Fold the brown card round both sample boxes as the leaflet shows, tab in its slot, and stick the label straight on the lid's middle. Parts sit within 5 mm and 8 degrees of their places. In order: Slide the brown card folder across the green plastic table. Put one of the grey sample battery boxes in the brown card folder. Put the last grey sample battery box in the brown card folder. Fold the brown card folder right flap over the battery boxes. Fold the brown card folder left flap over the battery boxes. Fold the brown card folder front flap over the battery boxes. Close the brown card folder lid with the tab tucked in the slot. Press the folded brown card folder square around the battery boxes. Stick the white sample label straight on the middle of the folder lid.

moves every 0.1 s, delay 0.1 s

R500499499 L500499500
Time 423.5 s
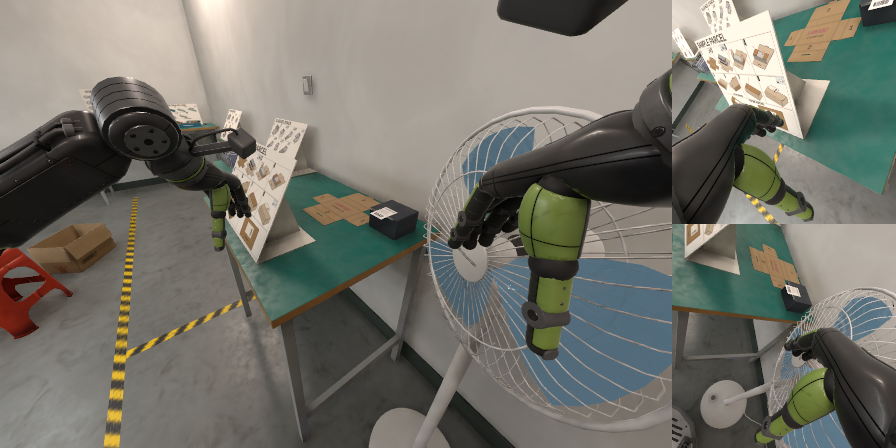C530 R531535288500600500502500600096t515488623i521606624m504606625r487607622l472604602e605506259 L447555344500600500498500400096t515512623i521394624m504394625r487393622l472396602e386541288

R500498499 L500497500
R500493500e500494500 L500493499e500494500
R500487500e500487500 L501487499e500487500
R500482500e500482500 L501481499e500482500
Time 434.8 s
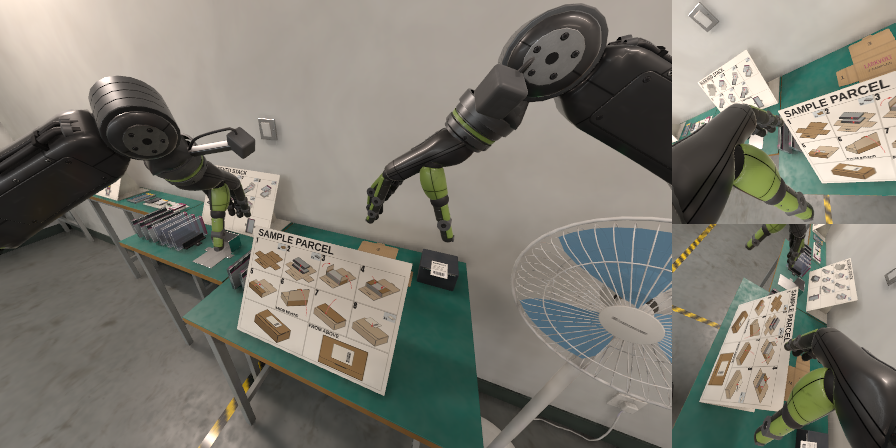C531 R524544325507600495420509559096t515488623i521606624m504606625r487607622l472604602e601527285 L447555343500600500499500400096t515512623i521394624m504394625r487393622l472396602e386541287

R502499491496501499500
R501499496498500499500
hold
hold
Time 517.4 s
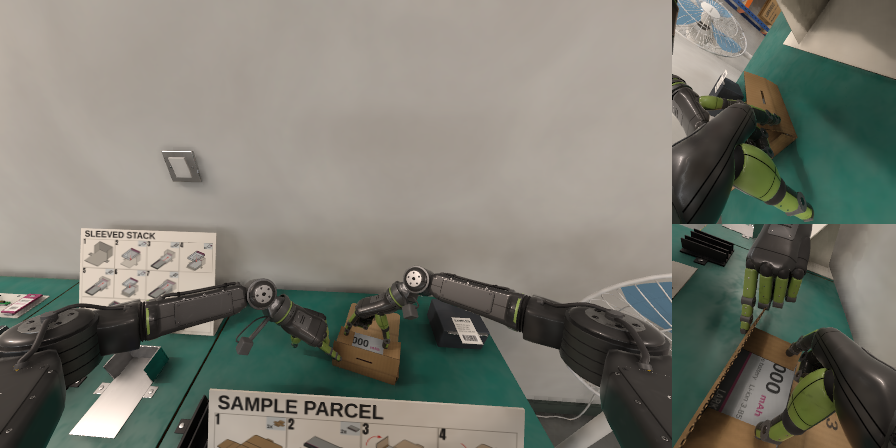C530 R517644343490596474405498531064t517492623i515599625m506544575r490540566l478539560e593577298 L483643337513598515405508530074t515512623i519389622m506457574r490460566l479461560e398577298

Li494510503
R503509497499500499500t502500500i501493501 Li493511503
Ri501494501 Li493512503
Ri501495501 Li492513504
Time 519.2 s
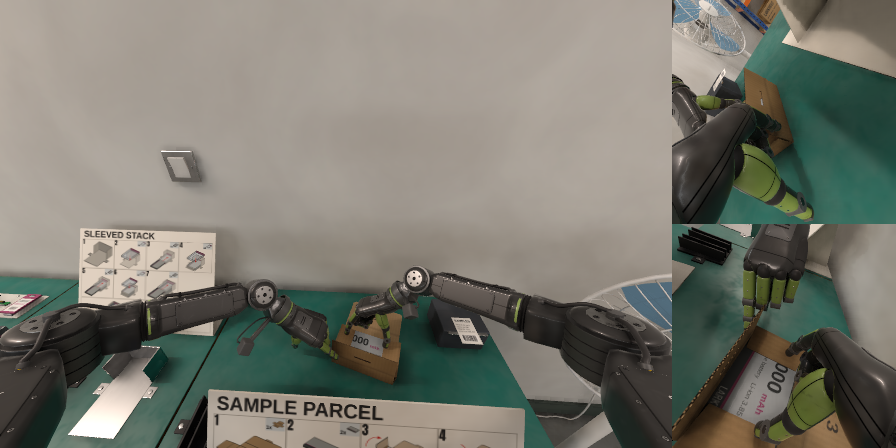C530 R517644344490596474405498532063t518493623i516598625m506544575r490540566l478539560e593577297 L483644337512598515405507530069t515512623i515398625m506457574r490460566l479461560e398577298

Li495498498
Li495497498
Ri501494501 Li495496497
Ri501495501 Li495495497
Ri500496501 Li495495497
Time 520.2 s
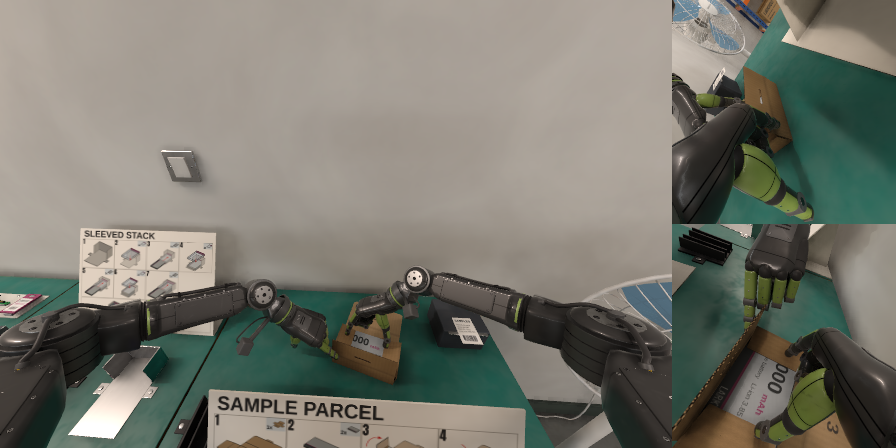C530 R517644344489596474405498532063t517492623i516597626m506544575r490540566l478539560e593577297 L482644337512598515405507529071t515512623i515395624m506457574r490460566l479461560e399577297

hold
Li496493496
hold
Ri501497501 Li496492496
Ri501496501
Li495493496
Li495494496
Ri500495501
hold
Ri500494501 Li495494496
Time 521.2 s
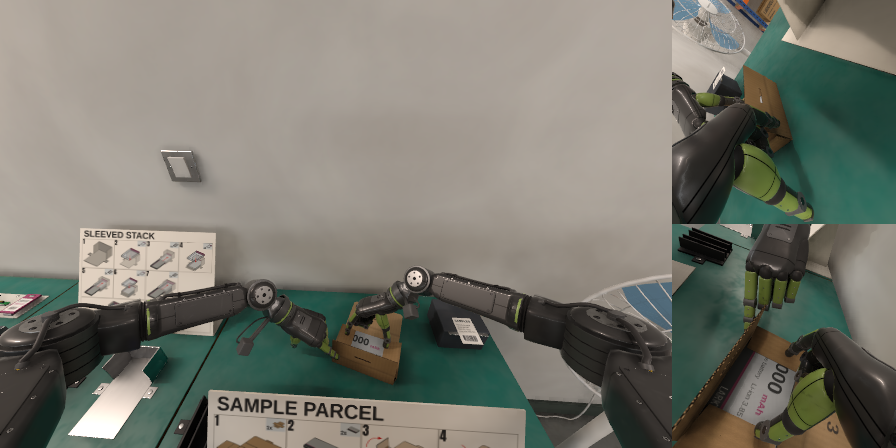C530 R517644344489596474405498532063t517492623i515597625m506544575r490540566l478539560e593577297 L482644337511598515404507529072t515512623i515393623m506457574r490460566l479461560e398577297

hold
Ri501494502
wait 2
Ri501495501
Ri501496501
Ri501497500
hold
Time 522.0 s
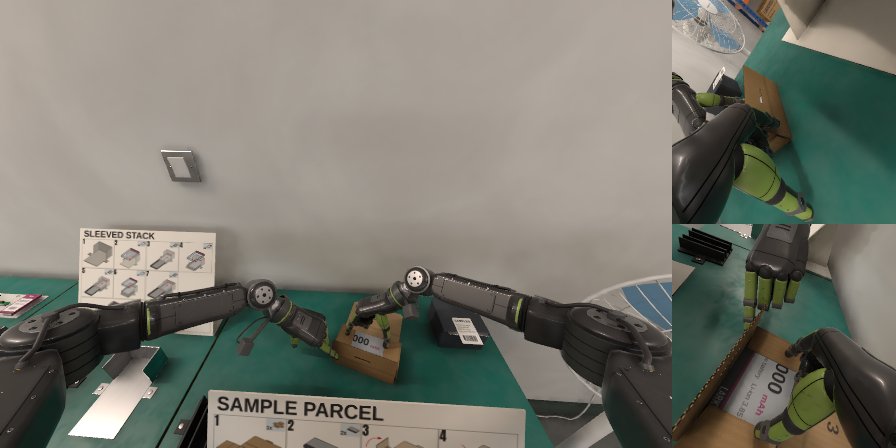C530 R517644344489596474405498532063t518492623i515597626m506544575r490540566l478539560e593577297 L482644337511598515404506529072t515512623i515393623m506457574r490460566l479461560e398577297

Ri501498500
hold
hold
hold
Ri501497501
hold
Ri501496501
hold
hold
hold
hold
hold
hold
hold
hold
hold
hold
hold
hold
hold
Li496493496
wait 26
Li495493496
hold
Ri501496501
hold
hold
Li495494496
Li495495496
hold
Li496495496
hold
Ri501497501
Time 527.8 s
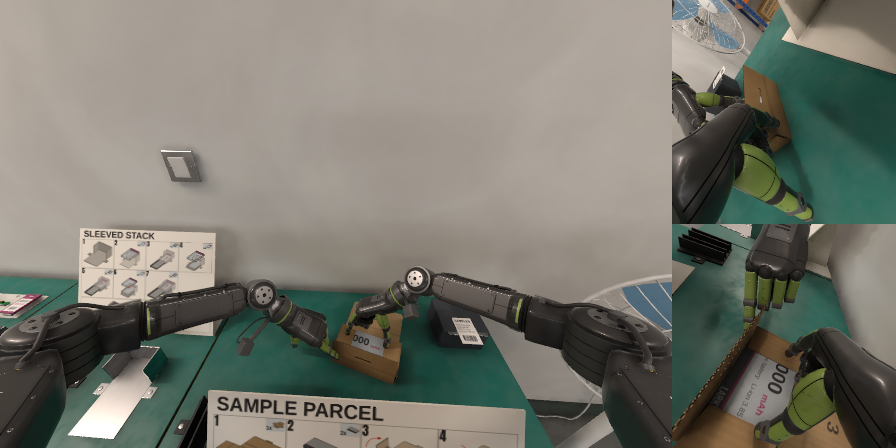C530 R517644344489596474405498532063t518492623i515597626m506544575r490540566l478539560e593577297 L482645337511598515404506529072t515512623i515393623m506457574r490460566l479461560e398577297

hold
hold
hold
Ri501498500
Ri501499500
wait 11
Ri501498501
hold
hold
hold
Ri501499500
Ri501500500
Ri501501499
hold
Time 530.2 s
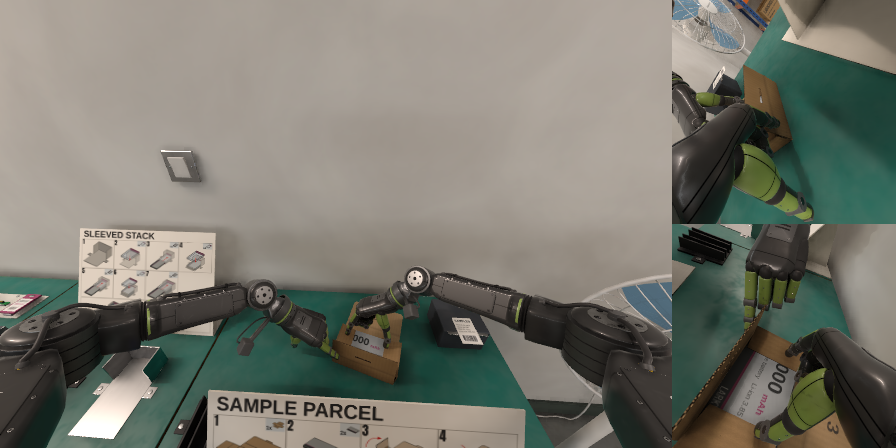C530 R518644344489596474405498532063t518492623i515598626m506544575r490540566l478539560e593577297 L482644337511598515404506529072t515512623i515393623m506457574r490460566l479461560e398577297

Ri501501500
hold
Ri501500500
R500508495i501499500
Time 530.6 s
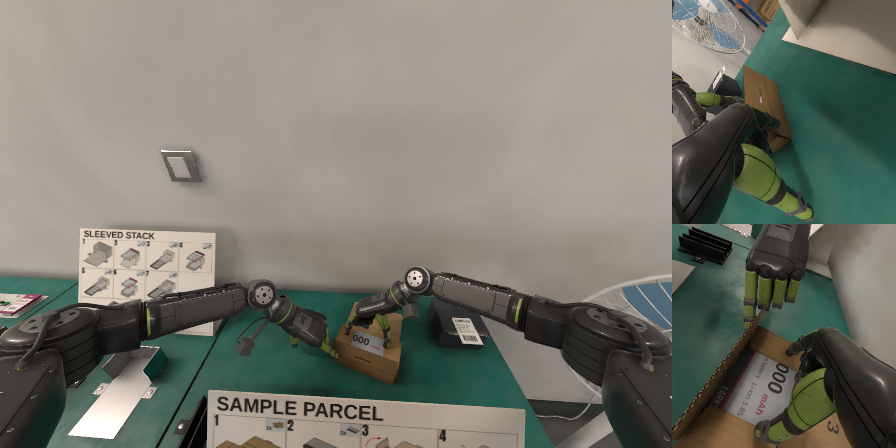C530 R518645344490596474405498532064t518492623i515599625m506544575r490540566l478539560e593576297 L482644337511598515404506529072t515512623i515393623m506457574r490460566l479461560e398577297

hold
hold
Ri501498501
hold
Ri501497501
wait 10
Ri502498501
hold
hold
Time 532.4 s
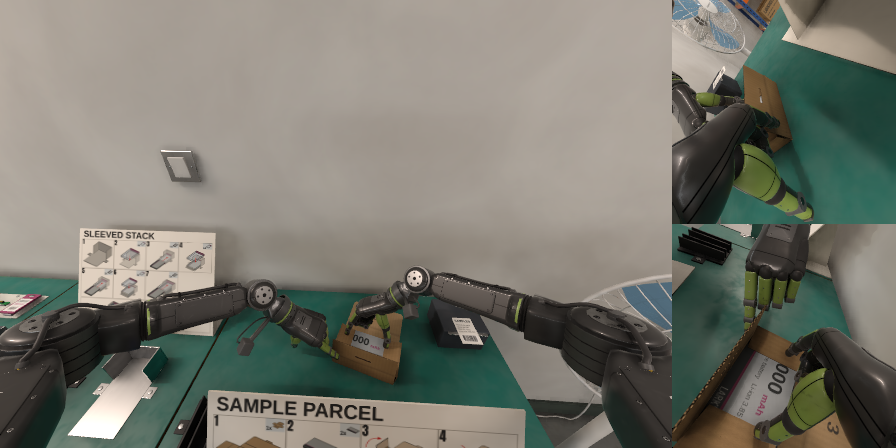C530 R517645344489596474405498532064t518492623i515598626m506544575r490540566l478539560e593576297 L482644337511598515404506529072t515512623i515393623m506457574r490460566l479461560e398577297

hold
Ri501499500
Ri501500500
Li497494496
Ri501500500
Ri501501500
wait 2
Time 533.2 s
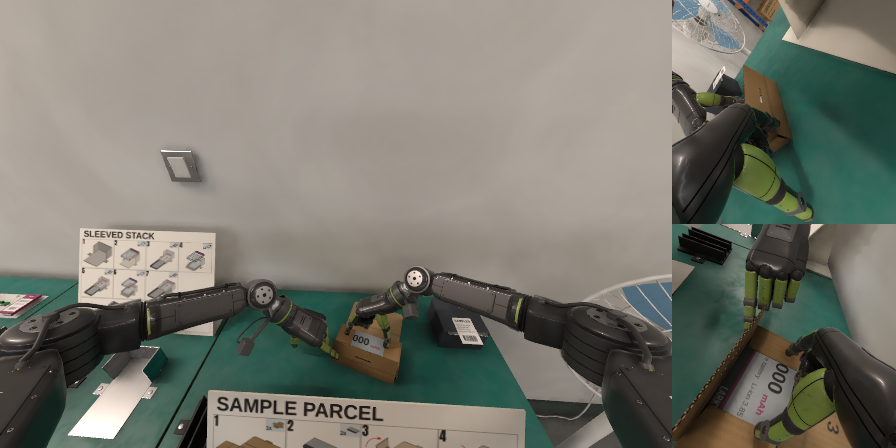C530 R517645344490596474405498532064t518492623i515599626m506544575r490540566l478539560e593576297 L482644337511598515404506529072t515512623i515393623m506457574r490460566l479461560e398577297

Ri501500500
Ri501500500
hold
Ri501499500
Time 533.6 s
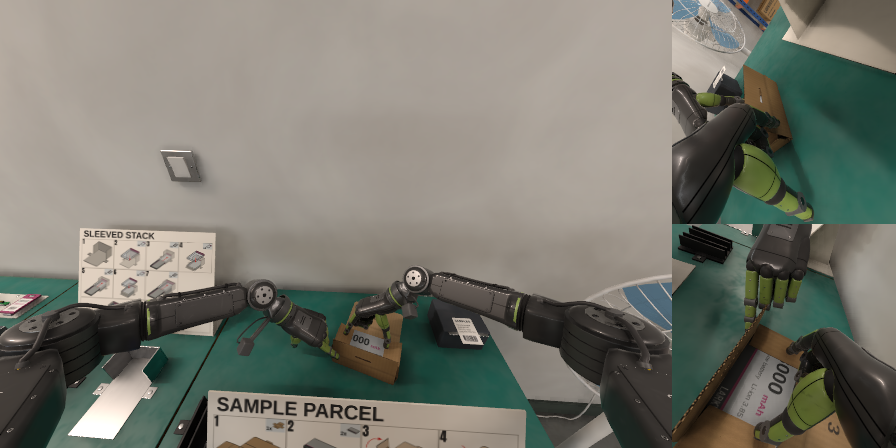C531 R517645343491596474405499532066t517491623i516602625m506544575r490540566l478539560e593576297 L482644337511598515404506529072t515512623i515392623m506457574r490460566l479461560e398577297

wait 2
Ri501497501
Ri501496501
Ri500495501
Ri500494502
Ri500494502
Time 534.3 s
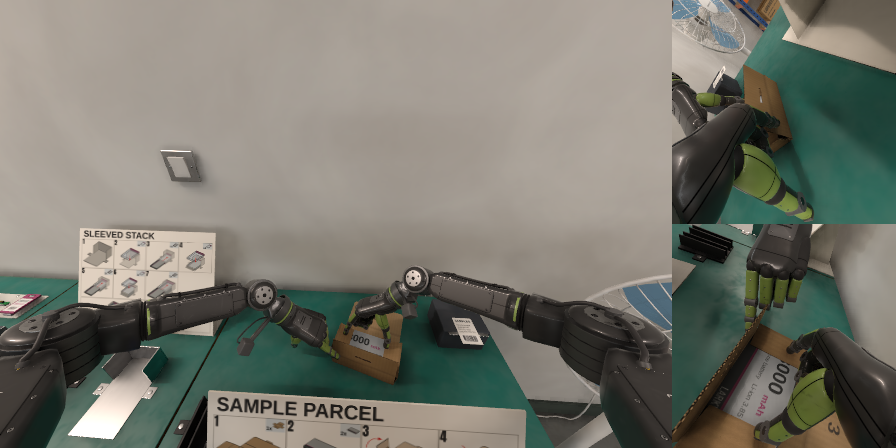C531 R517645343491596474405500531067t517491622i516603624m506544575r490540566l478539560e593576297 L482644337511598515404506528072t515512623i515392623m506457574r490460566l479461560e398577297

Ri501493502 Li496495497
Ri501493502
hold
Rt501502501i501493502
Ri500493501
Ri500494501
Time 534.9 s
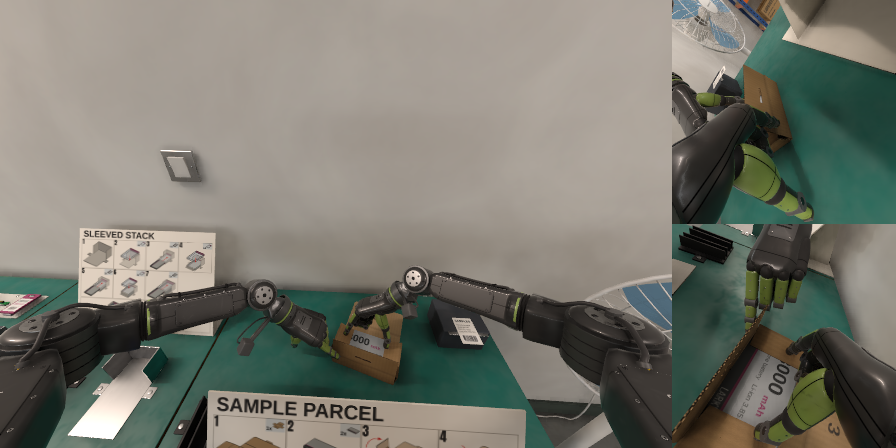C531 R517645343491596474405499531066t517491622i516601625m506544575r490540566l478539560e593576297 L482644337511598515404506528072t515512623i515392623m506457574r490460566l479461560e398577297

hold
Rt501502500
Rt501501500
Ri501493502
Li496496497
hold
Ri500493501
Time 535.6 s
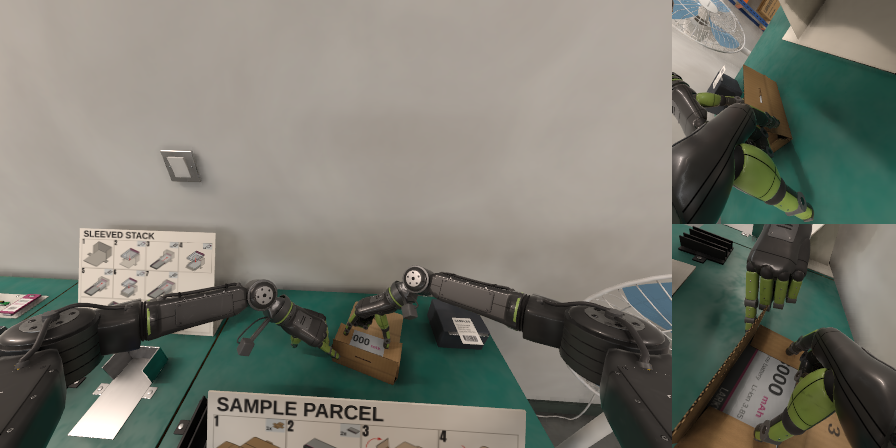C531 R517645343490596474405499531066t517490623i516600625m506544575r490540566l478539560e593576297 L482644337511598515404506528072t515512623i515392623m506457574r490460566l479461560e398577297

hold
hold
hold
Ri500493502 Li497495497
Ri500492502
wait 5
Rt502502500i501492502
hold
hold
hold
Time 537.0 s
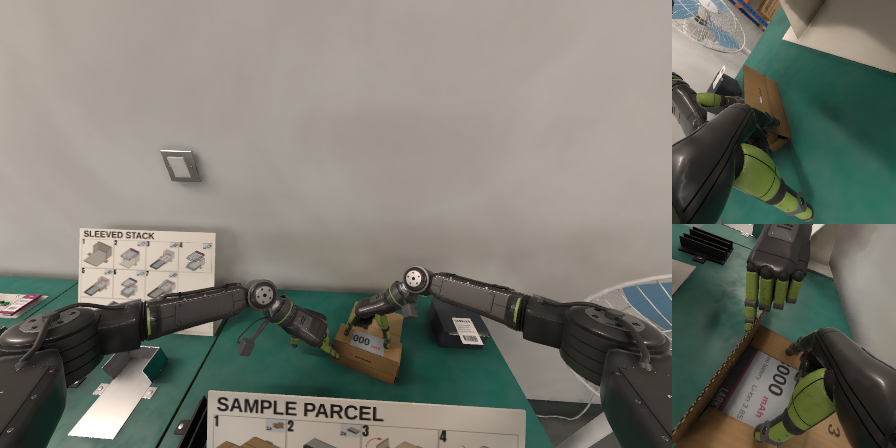C531 R517645343490596474405499531066t517490622i515599626m506544575r490540566l478539560e593576297 L482644337511598515404506528072t515512623i515393623m506457574r490460566l479461560e398577297

Ri500493501
Rt501501500i500494501
hold
hold
hold
Li498496497
hold
hold
hold
hold
Li497495497
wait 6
Rt500502501
Ri501493502
hold
Ri501493501
Ri501494501
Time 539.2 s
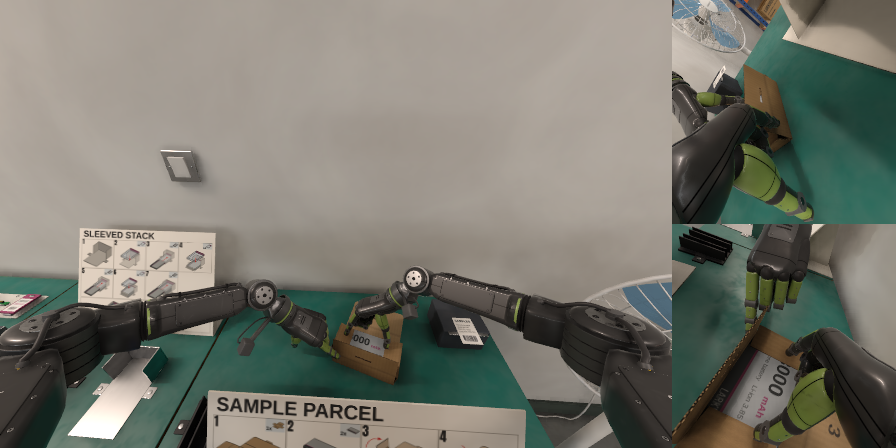C531 R517645343490596474405499532066t517490623i515599626m506544575r490540566l478539560e593576297 L482644337511598515404506528072t515512623i515392623m506457574r490460566l479461560e398577297

Rt500501500i501495501
hold
Ri501494501
hold
Li497496497
hold
Ri501493502
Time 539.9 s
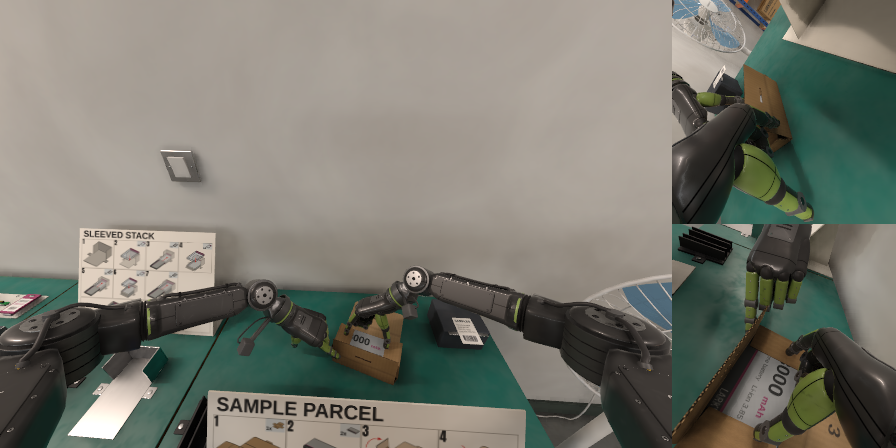C531 R517645343490596474405499532066t517490623i516599625m506544575r490540566l478539560e593576297 L482644337511598515404506528072t515512623i515393623m506457574r490460566l479461560e398577297

Ri501492502
hold
hold
hold
Rt499502500
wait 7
Ri500492501
hold
hold
Ri500492502
hold
hold
hold
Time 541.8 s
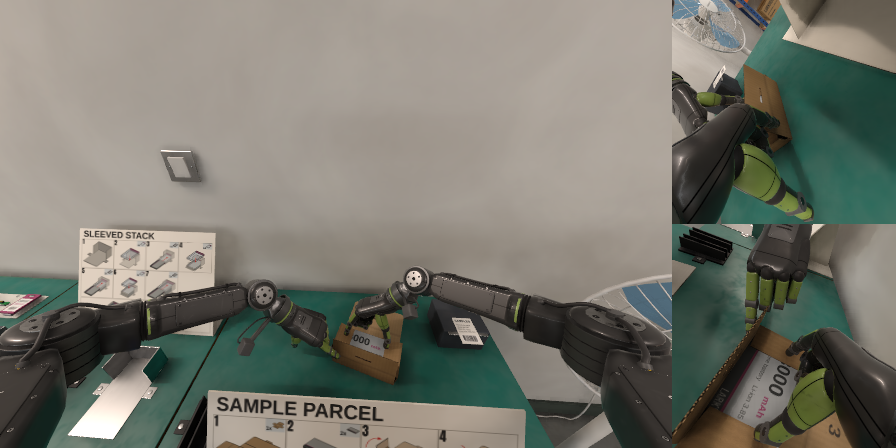C530 R517645343490596474405499532066t517490622i515599626m506544575r490540566l478539560e593576297 L482644337511598515404506528072t515512623i515393623m506457574r490460566l479461560e398577297

hold
hold
Rt499502500i501493501
hold
hold
Li498495497
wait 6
Rt498502501 L500497498500503500500i497496497
Ri501492502 L499493497501506500500e501496502
L499486497501505501500e499490502
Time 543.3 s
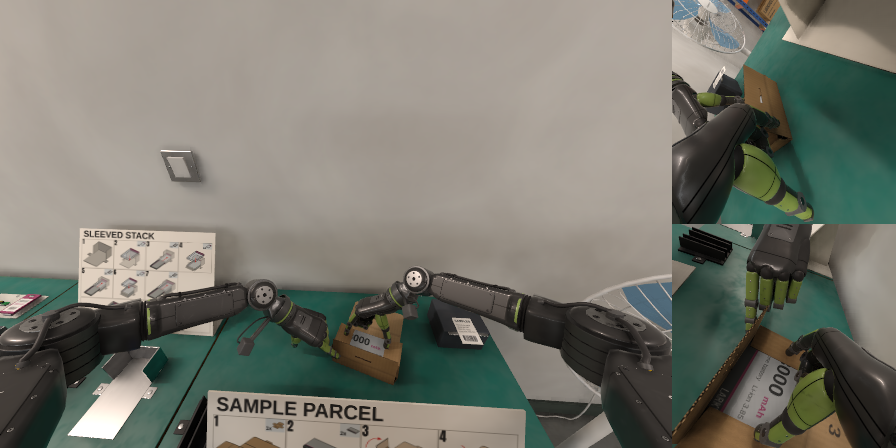C531 R517645343490596474405498532066t517490622i515599625m506544575r490540566l478539560e593576297 L482644337511598515405506530072t515512623i514393623m506457574r490460566l479461560e398577297

L500480497i499495497e497488501
Rt498502500 L501481500i500495498e499490502
L502484504
L504491509i501497498
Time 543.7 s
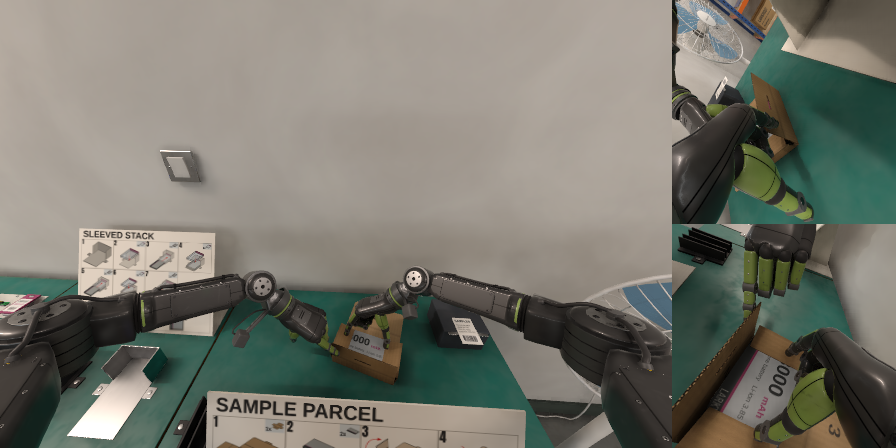C531 R517645343490596474405499532065t517490623i516598626m506544575r490540566l478539560e593576297 L482638336511598516406505534073t515512623i513392622m506457574r490460566l479461560e398573298

L505499512
Rt498502500 L505504511i500501500
L504506508i500502501
Ri500493501 L502508504i499504502
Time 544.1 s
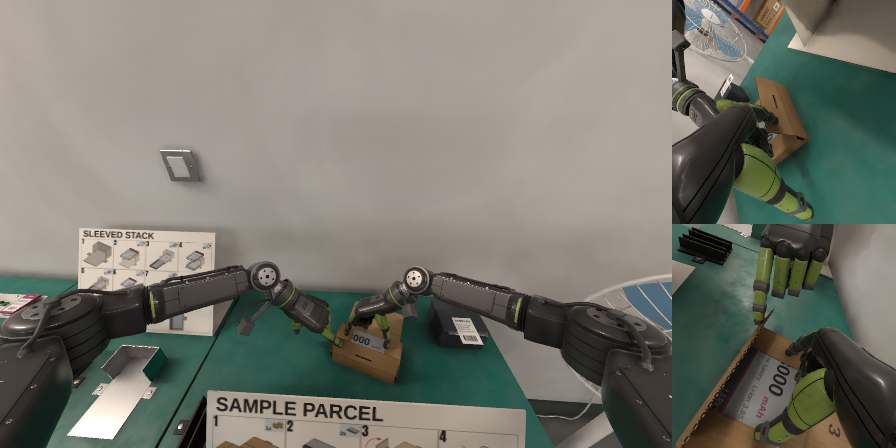C531 R517644343490596474405499532066t517490622i516599626m506544575r490540566l478539560e593576297 L483636340511598515406505534074t515512623i515389621m506457574r490460566l479461560e401573300

L501509500i499505503
L499509499i499506503
L499509498i499507503
L499508498i498508503
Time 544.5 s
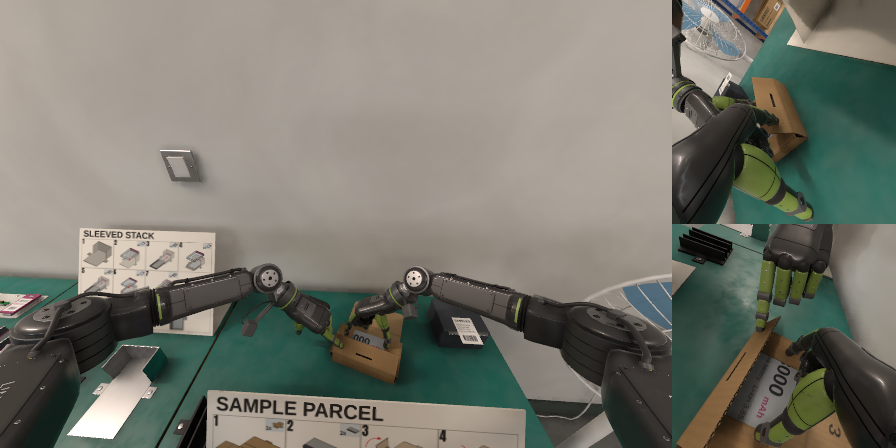C530 R517644343490596474405499532066t517490622i515599625m506544575r490540566l478539560e593576297 L484639342512598515406506535074t515512623i516389622m506457574r490460566l479461560e402575300

L499508499500499501500i498508503
L499508500i498508503
L499508500i499509503
L498508500
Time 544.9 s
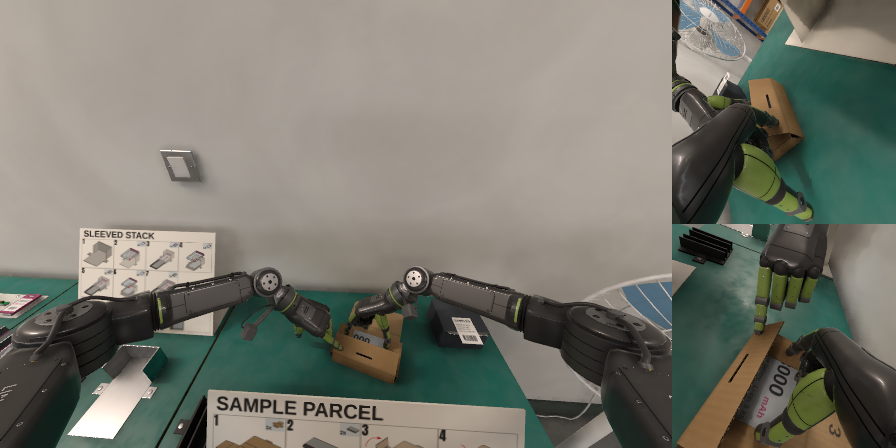C530 R517644343490596474405499532066t517490622i515599625m506544575r490540566l478539560e593576297 L484641341513598515406507535073t515512623i515391622m506457574r490460566l479461560e402577300

Rt498502501 L498509500i501508503
Li501508503
Li502509503
Ri501493502
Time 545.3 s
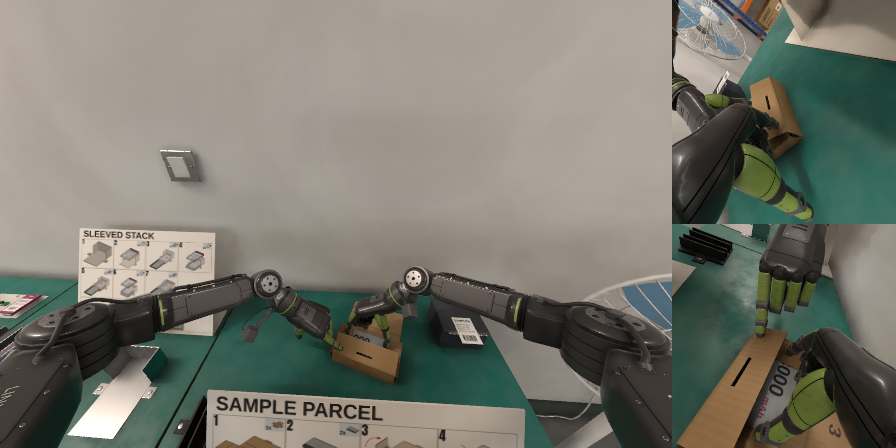C530 R517644343490596474405499532066t517490622i515598625m506544575r490540566l478539560e592576297 L484642341514598515406508534072t515512623i513393623m506457574r490460566l479461560e402578300

Rt497502500 L497505498i503509503
hold
Li504510504
Rt497502500
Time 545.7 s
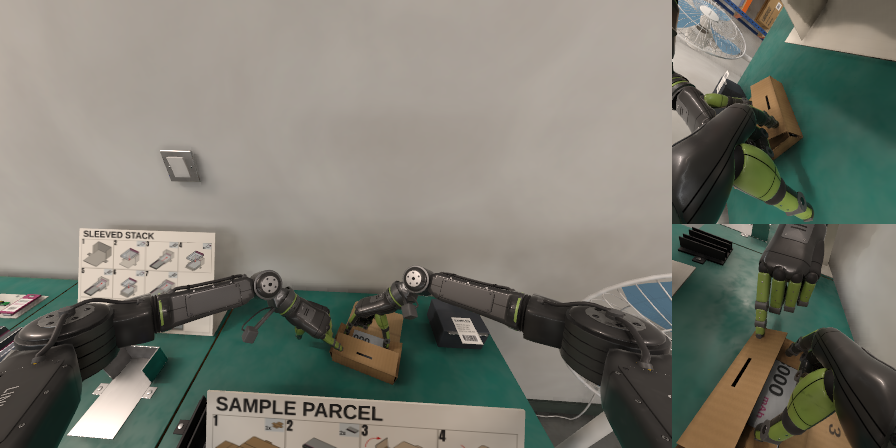C530 R517644343490596474405499532065t517491623i515598626m506544575r490540566l478539560e592576297 L484642341513598515406508534072t515512623i513393623m506457574r490460566l479461560e402578300

Ri501494501 Li504511504
hold
hold
Ri500495501
Li503510503
Ri500494501
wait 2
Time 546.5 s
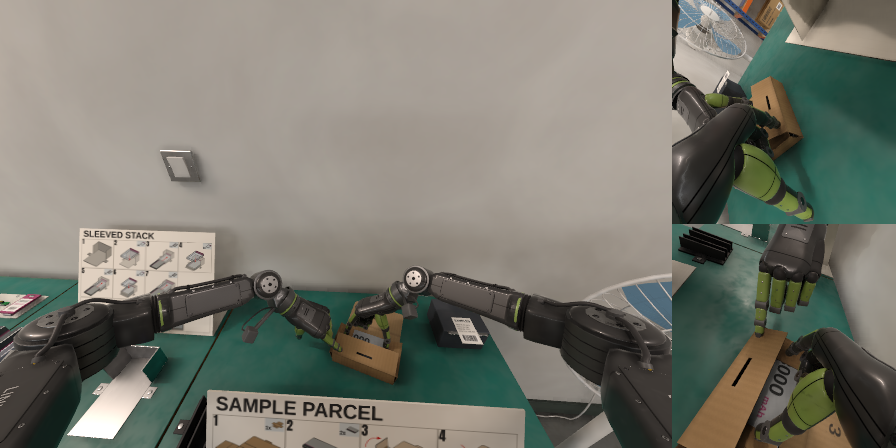C530 R517644343490596474405499532065t517491623i515599625m506544575r490540566l478539560e592576297 L484642341514598515406508534071t515512623i516395624m506457574r490460566l479461560e402578300

hold
hold
Ri501493502
Li502509503
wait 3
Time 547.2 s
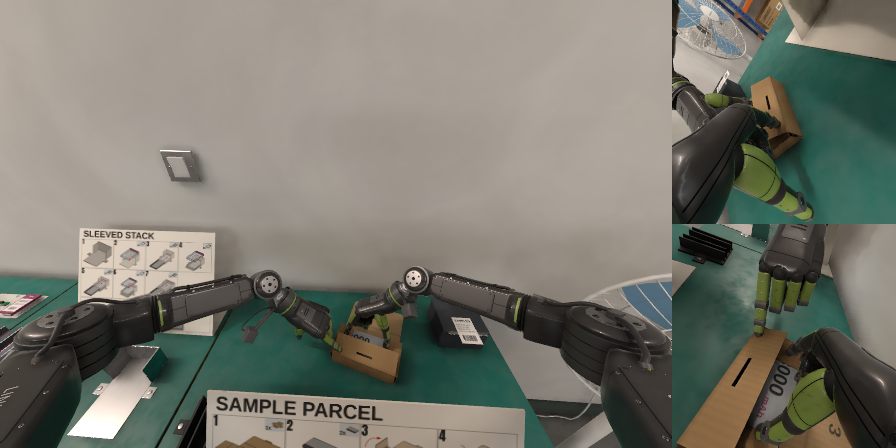C530 R517644343490596474405499532065t517491623i516598626m506544575r490540566l478539560e592576297 L484642341514598515406508534071t515512623i516394624m506457574r490460566l479461560e402578300

hold
Ri500495501 Li501509503
hold
Ri500496501
hold
Ri500496500
Ri500497500
Ri500497500
hold
Rt497502500
Ri501495501
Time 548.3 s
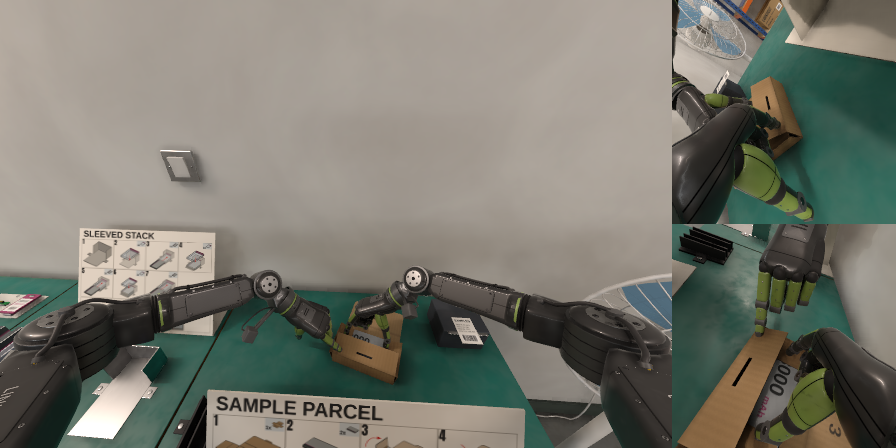C530 R517644343490596474405499532065t517491622i515600625m506544575r490540566l478539560e592576297 L484642341514598515406508534071t515512623i515395624m506457574r490460566l479461560e402578300

hold
Ri501494502 Li501508503
Ri500493502
Ri500492502
Rt496502501 Li502507502
hold
Li502506502
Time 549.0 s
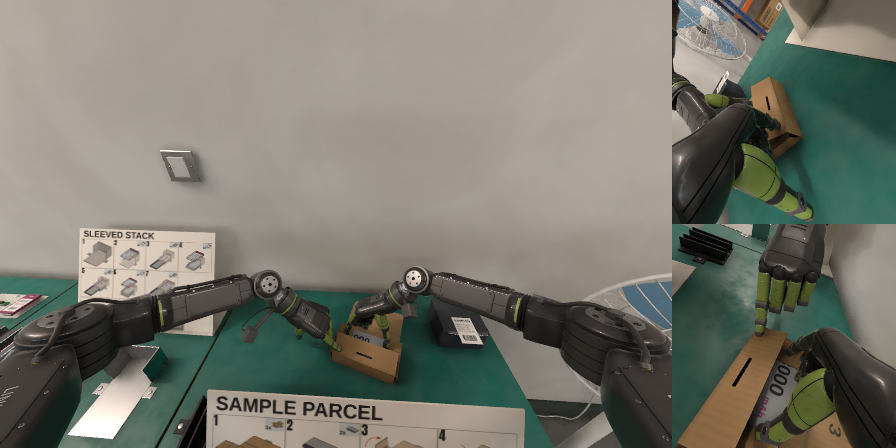C530 R517644343490596474405499532065t516491623i515598626m506544575r490540566l478539560e592576297 L484642341514598515406508534070t515512623i515396624m506457574r490460566l479461560e402578300

hold
Rt496502499 Li502505502
hold
Li501504502
hold
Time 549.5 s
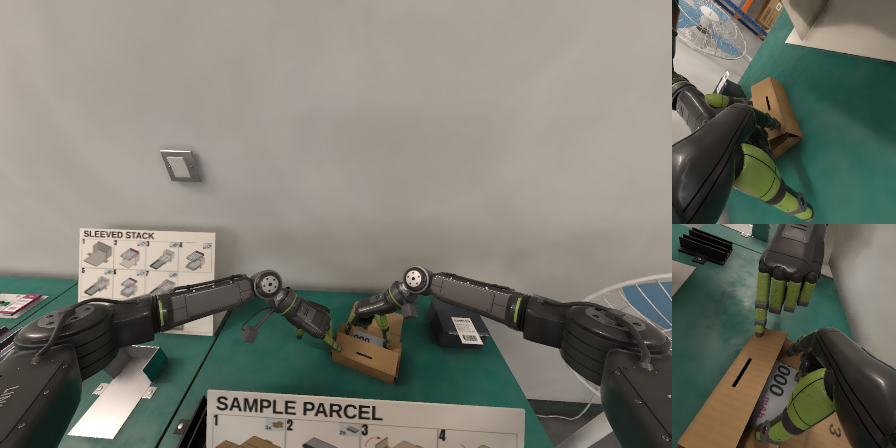C530 R517644343490596474405499532065t516491623i515598626m506544575r490540566l478539560e592576297 L484642341514598515406508534070t515512623i515396624m506457574r490460566l479461560e402578300

Ri501494501
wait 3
Ri501493502
hold
Rt496505502i501492502 Li502505502
Rt499513502i500486497 L498507499
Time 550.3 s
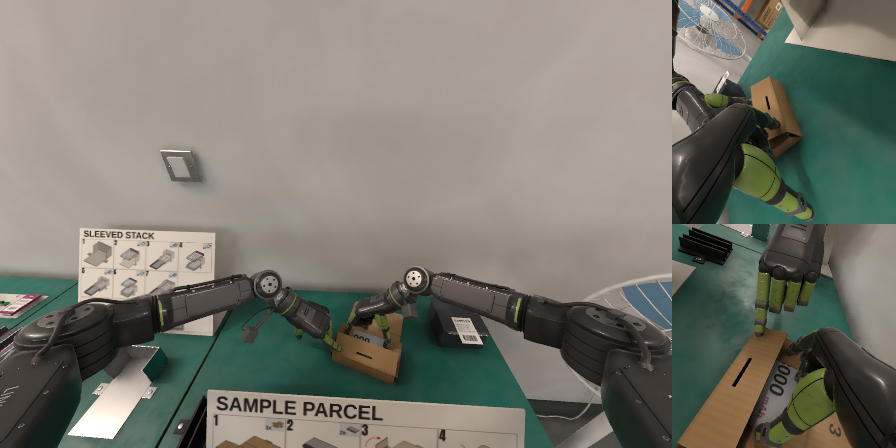C530 R517644343490596474405499532065t516491622i515599626m506544575r490540566l478539560e593576297 L484642341513598515406508534071t515512623i515395624m506457574r490460566l479461560e402578300

Rt499519494i500489496 L498509499
R508508497501500499500t499518493i499489493 L498509498
R515508500502503499500t498517489i500489484 L497509497
R519505506504505498500t501514488i501487486
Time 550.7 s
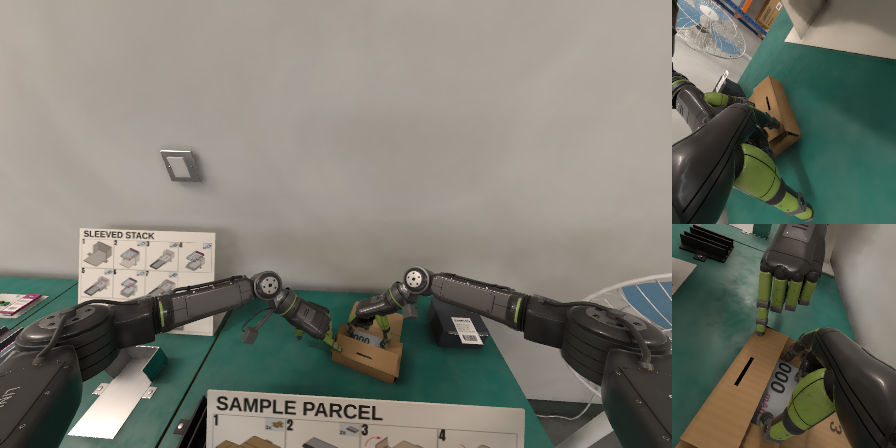C530 R518645343491596474405500532045t516506619i516588621m506544575r490540566l478539560e593576297 L484643341514598515406508534071t515512623i515394624m506457574r490460566l479461560e402578299

R514500511505506497500t501514491i501489491e506492498
R507497517507508496500i501491498 L498507496
R502495522507512496500t500506498i500495500 Li503507502
R498493524507517497500t500501499i500496499
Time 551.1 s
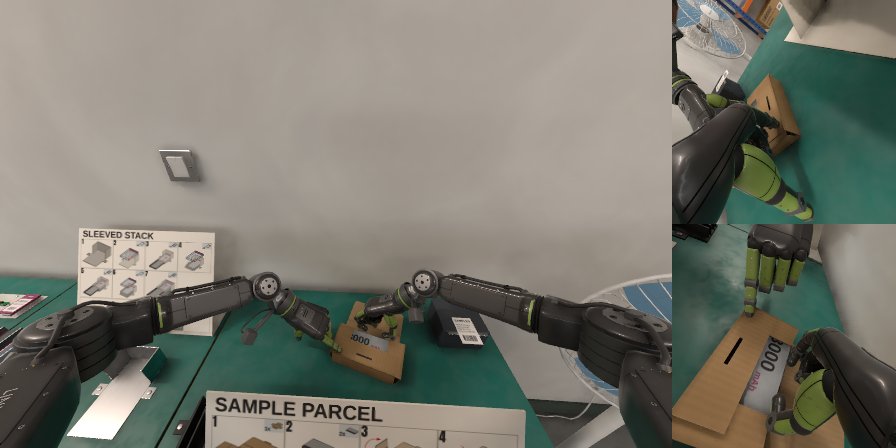C531 R524647347493598482409501541021t516522607i517572608m506544575r490540566l478539560e596574295 L484644341514598515406508533072t515512623i514393623m506457574r490460566l479461560e401578299

R497492524505521497500i500498500 L498507497i504508503
R496491522504524498500
R496490519503526499500t501504499i501494498m500500499l500500499e489472510
R497492517501527499500t501502500i500500499m500499500l501500500e488480509 Li504509504
